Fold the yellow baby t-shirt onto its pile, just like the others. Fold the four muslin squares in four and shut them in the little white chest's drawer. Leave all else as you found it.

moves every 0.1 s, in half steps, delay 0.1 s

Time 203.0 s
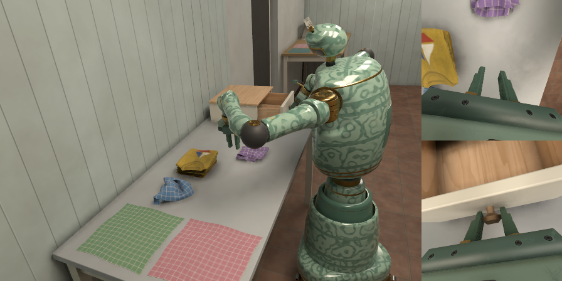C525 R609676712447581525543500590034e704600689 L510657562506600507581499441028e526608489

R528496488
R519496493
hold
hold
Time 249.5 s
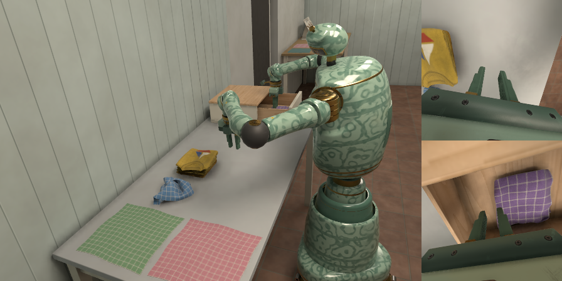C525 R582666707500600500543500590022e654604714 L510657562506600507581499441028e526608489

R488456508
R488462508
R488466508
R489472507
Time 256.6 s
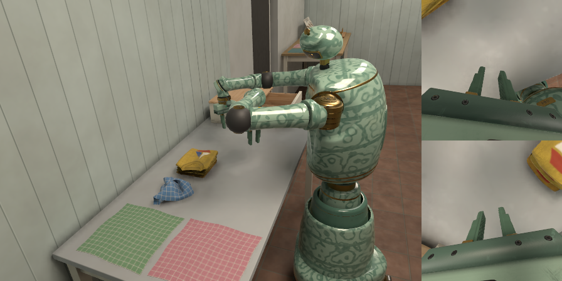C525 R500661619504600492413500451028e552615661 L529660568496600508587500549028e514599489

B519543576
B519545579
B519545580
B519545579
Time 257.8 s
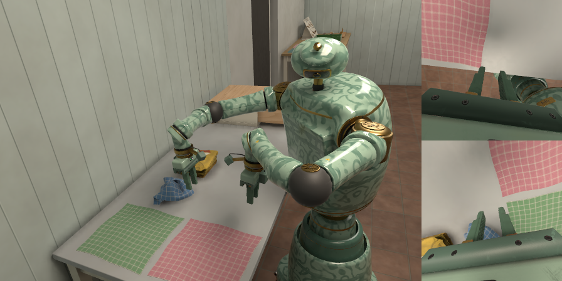C525 R467661494507600497453500412028e489615562 L519660467492600505547499589028e548599396

hold
hold
R501500502
hold
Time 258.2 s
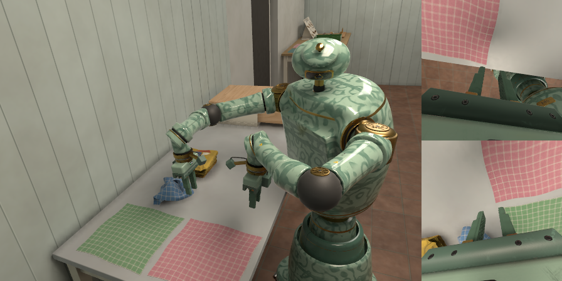C525 R467661492507600496455500411028e488615561 L520660465492600504545500589028e549599395

hold
hold
hold
R499516498501500502500 L501516498
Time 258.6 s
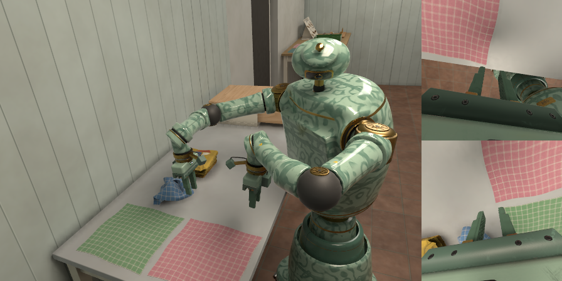C525 R467661492508600496455500411028e488615561 L520660465492600504545500589028e549599395

R501534496 L500534494498500499500
R500548494499500504500 L500548492496498495500
R498554492500498506500 L498554492495498495500
R498560492500498506500 L500560492495500497500
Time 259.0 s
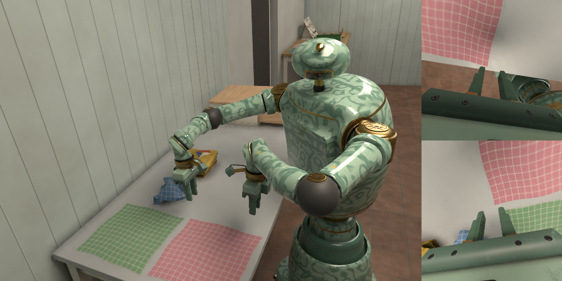C525 R466672490504600497456499410028e489621560 L519671463495600501544501590028e548605395

R500560492500500506500 L501560489495500497500
R498560492500500506500 L501560489497498497500
R498556494500498506500 L500556492497498497500
R498550494500498506500 L500550492495500497500
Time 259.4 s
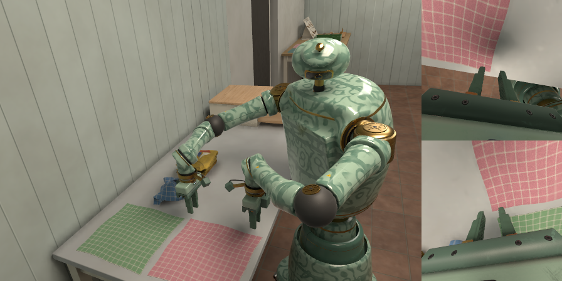C525 R466684489500600497456497410028e491629558 L519684461498600498544503590028e548613396

R501540496 L498540494
R501522498 L501524498498500499500
R500506500501500502500
R500498500
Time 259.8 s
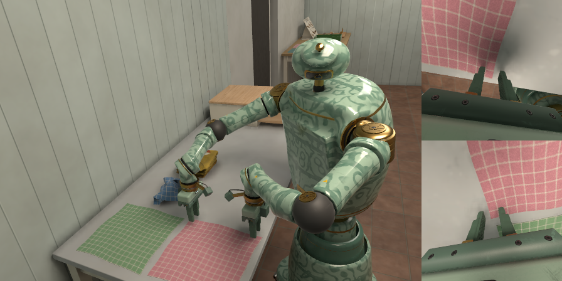C525 R466688488499600497457497410028e492632558 L519688460499600496544504590028e547616397

hold
R502500499 L500500500
R500506500 L501506498
R500512500 L503512497502498501500
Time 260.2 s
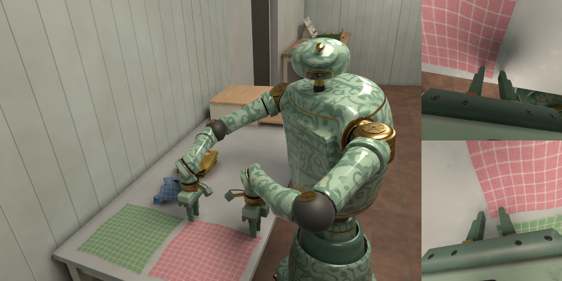C525 R466689488499600497457497410028e493632557 L519689460499600497544504590028e547617397

R502514499 L503514497
R502514499 L501512498
R502510499 L502510499
R500506500 L502506499
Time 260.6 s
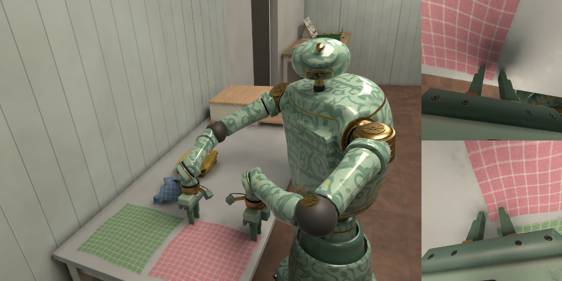C525 R466692488498600497457497410028e493634557 L520692459498600497543503590028e549619396

R500506500 L500504500
L500504500
R500504500
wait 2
R500504500498500501495 L500504500500500500495
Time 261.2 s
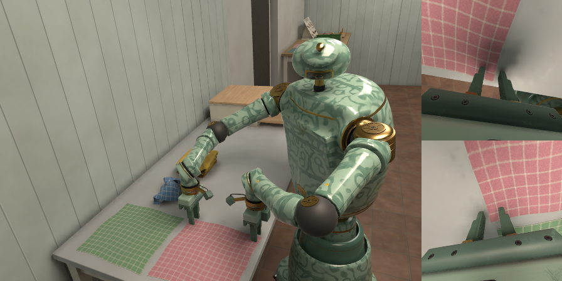C525 R466692488498600497456497410028e493634557 L520692459498600497543503590028e549619396

R499502496 L499502496
R498502494500500500494 L498502494502500499495
R496504493 L496504493
R498504492500500500495 L498504492500500500494
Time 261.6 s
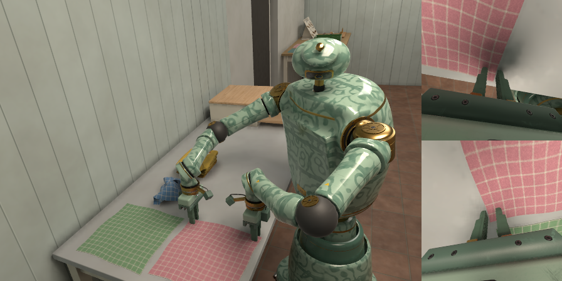C525 R465692487498600497456496410017e493634556 L519692458498600498543503590019e549619396

R496502493 L498502492
R496502493500500500493 L495502491499500498493
R496504493500500500493 L495504491500500500493
R498504494 L498504492500500500495
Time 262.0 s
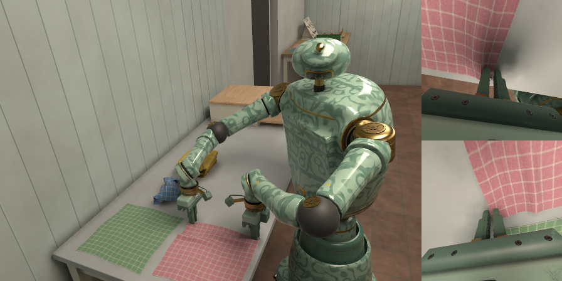C525 R465691486498600496456496410007e493633554 L519692457498600497543503590009e550619395

hold
hold
L501504498
hold
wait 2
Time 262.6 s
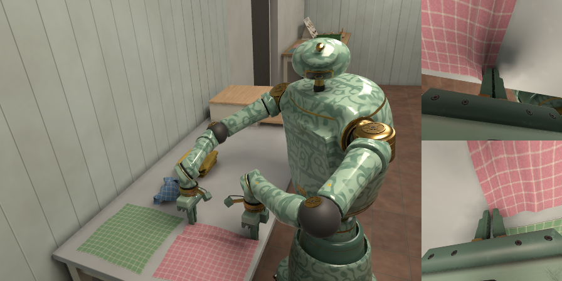C525 R465691485498600496456496410007e493633554 L518692457498600497543503590002e550619395

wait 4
R500494500500500500503
R500490500502500499514
R497492497
R498494492504502499507
R497494490504502499500
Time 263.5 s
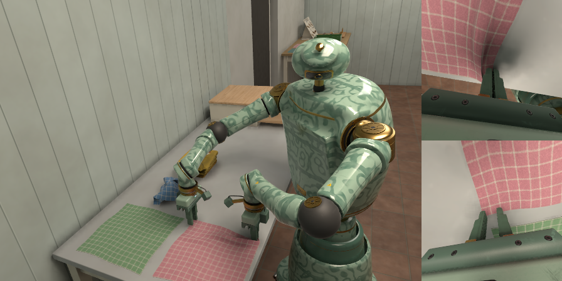C525 R464690485499600497456497410028e493632552 L518692456498600497543503590002e550619395

R496496493504500499500
hold
R500498500
hold
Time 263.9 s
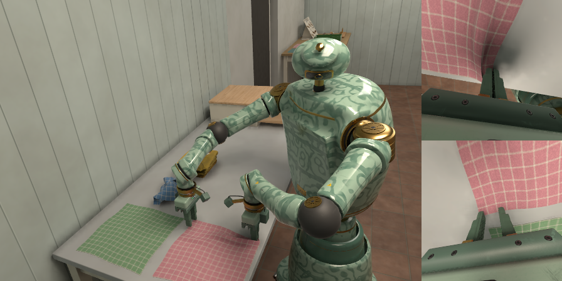C525 R464689484499600499456499410028e493631550 L518692456498600497543503590002e550619395

hold
hold
R507504502
R512508507
R515510508
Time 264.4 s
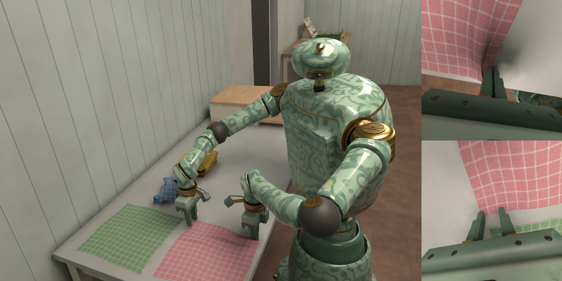C525 R465690484499600499456499410028e493632551 L518692456498600497543503590002e550619395

R515510508
R517510508
R515510508499500498500
R510510508 L500504500
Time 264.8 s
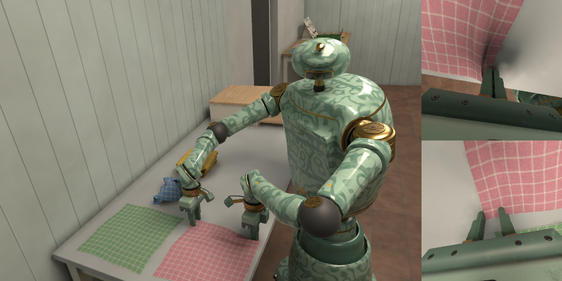C525 R468691486499600499456499410027e493633554 L518692456498600497543503590002e550619395

hold
R502508501
hold
R502506501
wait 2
R502506501500500500495
R499506498
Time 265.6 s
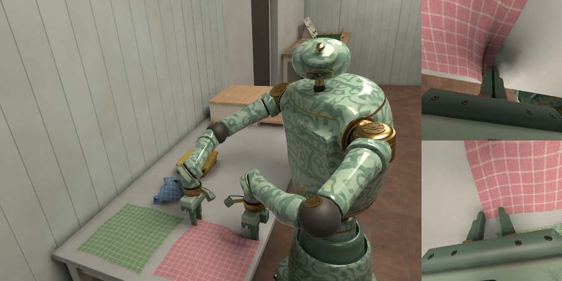C525 R468691486500600499456499410028e493633555 L518692456498600497543503590002e550619395

R498506494500500500490
R498506492
R498506492500500500495
R496504493
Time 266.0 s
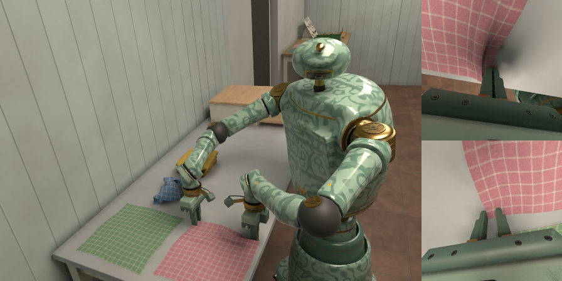C525 R468692485500600499456499410014e494633553 L518692456498600497543503590002e550619395

R496504493500500500493
R496506493498500501493
R498506494500500500495
hold
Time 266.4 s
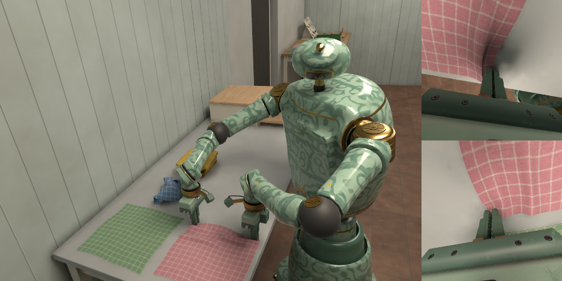C525 R467692484499600499456498410000e494633552 L518692456498600497543503590002e550619395

R499504498
hold
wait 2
R500496500500500500510
R502492499500500500522
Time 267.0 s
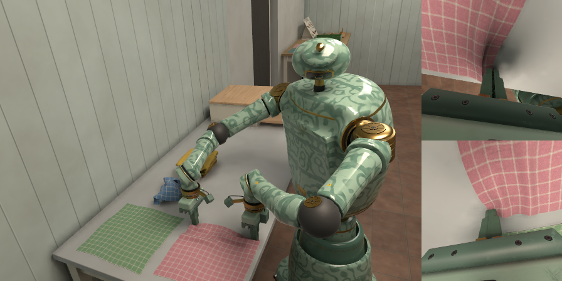C525 R467691483500600499456499410000e494633551 L518692456498600497543503590002e550619395

R501492498
R501494498500498500508
R501494498
R501496498
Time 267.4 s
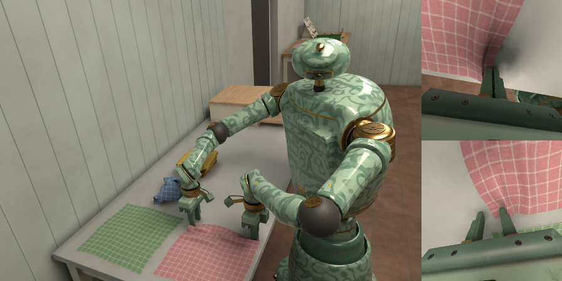C525 R467690483500600499457499410030e493632551 L518692456498600497543503590002e550619395

hold
hold
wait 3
R501488502502500499500
R501476504
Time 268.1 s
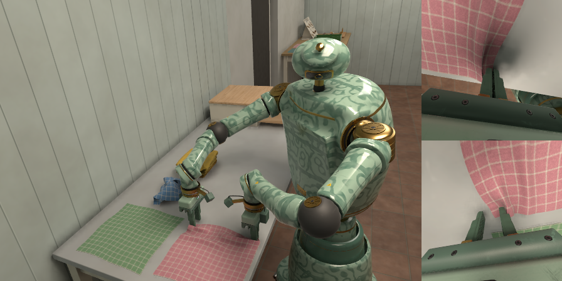C525 R467689483500600500457500410030e493632551 L518692456498600497543503590002e550619395

R501468504
R504472505
R501482504
hold
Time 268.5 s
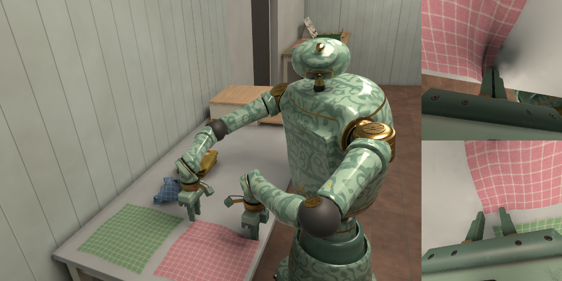C525 R468684484500600500457500410030e492629552 L518692456498600497543503590002e550619395

R500500500
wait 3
R500500500
hold
hold
R499508498
R499518498
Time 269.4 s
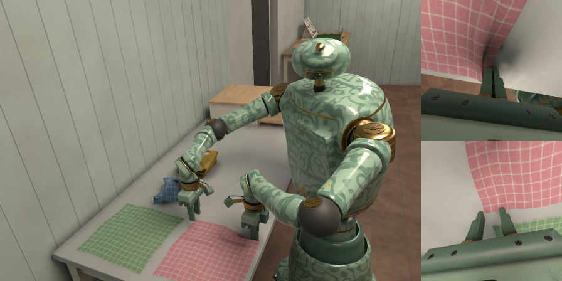C525 R467684484500600500457500410030e492629552 L518692456498600497543503590002e550619395

R501526498
R501528498500500500500
R503530497
R503530497500502500500
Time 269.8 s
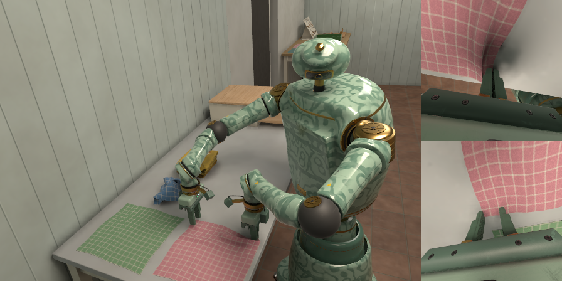C525 R468689483500600500456500410030e494632551 L518692456498600497543503590002e550619395

R501524498
R500516500
R500514500
R500510500
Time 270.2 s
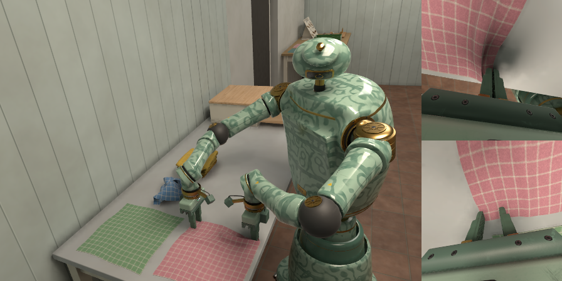C525 R468692483500600500456500410030e494633550 L518692457498600497543503590002e550619395

R500508500
hold
R500506500
hold
hold
hold
R500504500
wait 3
R501506502
hold
hold
R500506500499500498496
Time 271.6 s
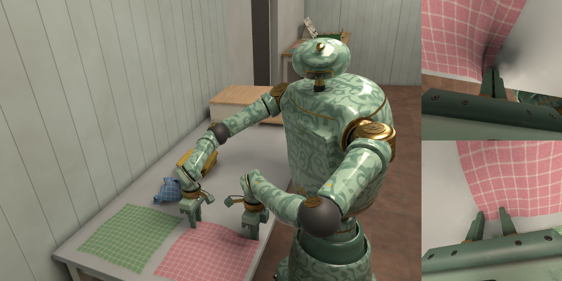C525 R468692483500600500456500410030e494633550 L518692456498600497543503590002e550619395

hold
R499506498500500500493
hold
R499506498500500500495
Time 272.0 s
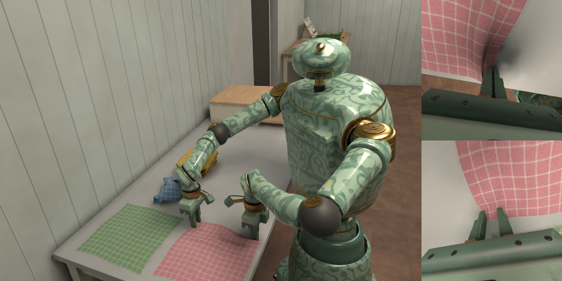C525 R468692483500600500456500410022e494633550 L518692457498600497543503590002e550619395

R499506496
R499506496500500500496
R499506496
R499506496500500500493
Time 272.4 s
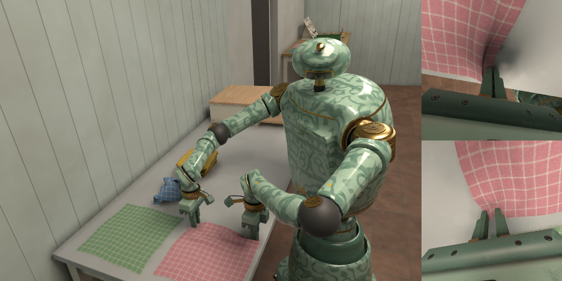C525 R467692482500600500456500410014e494633549 L518692457498600497543503590002e550619395

R498506494500500500493
R498506494500500500495
hold
hold
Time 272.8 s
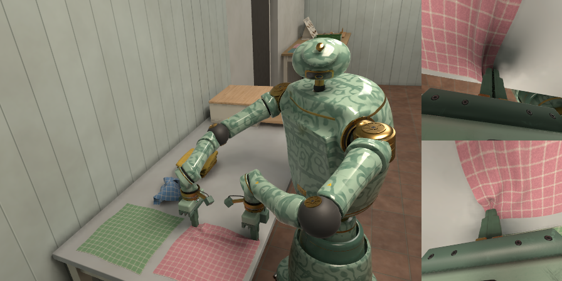C525 R467691481500600500456500410000e494633548 L518692457498600497543503590002e550619395

R500504500
hold
R500506500
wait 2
R499490502499502498500 L499488498502502499500
R499474504499502496500 L498472494506502500500
R497458505497504497500 L498458494506504500500
R498450507 L499452496504504501500
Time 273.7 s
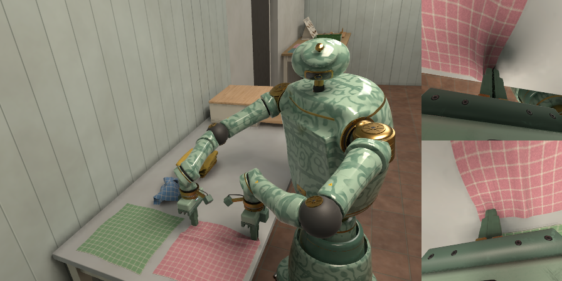C525 R466687482502600499455500411000e493630549 L518687455498600500545500589002e552616393

R498446507499504498500 L499448496502504501500
R495444505499504498500 L498444494501504502500
R495442505499504498500 L498442492500506500500
R497438505499506498500 L498440492500506500500
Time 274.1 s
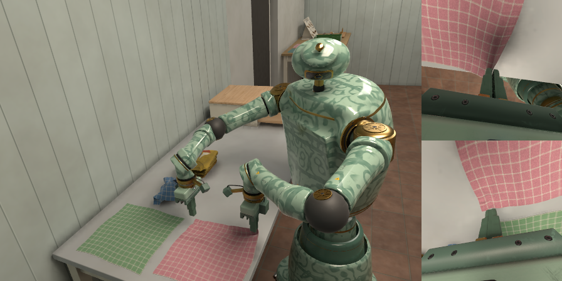C525 R466677483503600498452500412000e491624551 L518676455497600502547500588002e553608391

R498436507499508498500 L498436492500508500500
R500434508499512498500 L495434491501512502500
R504432514499516498500 L494432491501516502500
R507430519499518498500 L491434490500518500500
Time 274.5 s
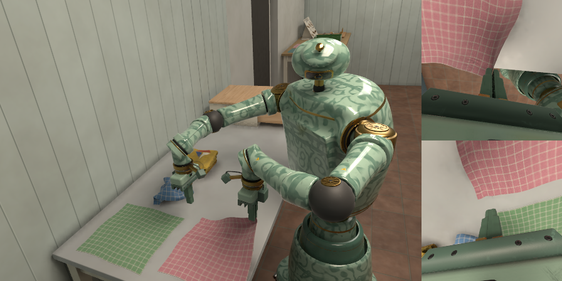C525 R465661484504600497445500417000e489615553 L516661453496600503555500583002e555600389

R510432522499518498500 L489434491500518500500
R513434525499520498500 L489434489500520500500
R514434527501520498500 L487434489500520500500
R514436529502520499500 L487436489500520500500
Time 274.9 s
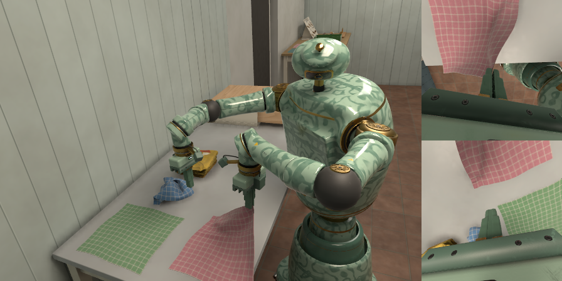C525 R467649489504600496435500424000e488605559 L514649451496600504565500576002e557592389

R514438529500522500500 L485438490501522502500
R514440529499526498500 L483440490499524502500
R518442528499528498500 L479442491498528501500
R520446528501528498500 L476446494499530498500
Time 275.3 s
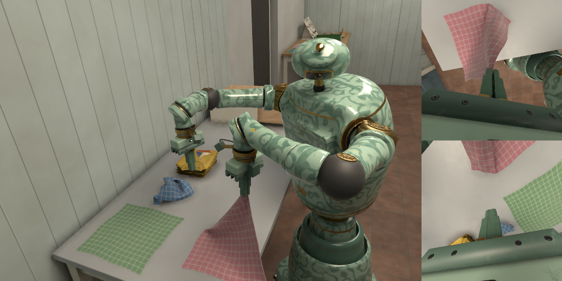C525 R470636495504600495422500437000e488595566 L510636449496600504577500564002e557587390

R522450527502528499500 L474450495500530500500
R523452525500528500500 L472454495500526500500
R523458525500526500500 L472458497498524501500
R521462523499522498500 L473462499498524501500
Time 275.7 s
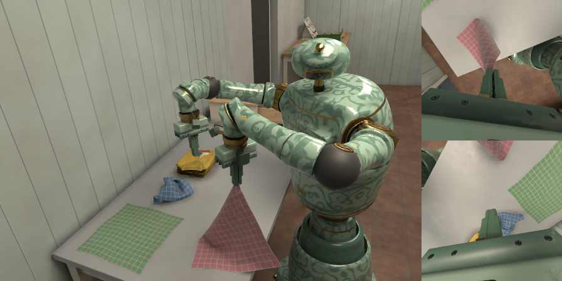C525 R475626500502600495411500454000e490586572 L505625447498600505588499547002e554583394

R521466523501520498500 L475466499500520500500
R520470519502518499500 L479472498500518500500
R511482511 L487482499
hold
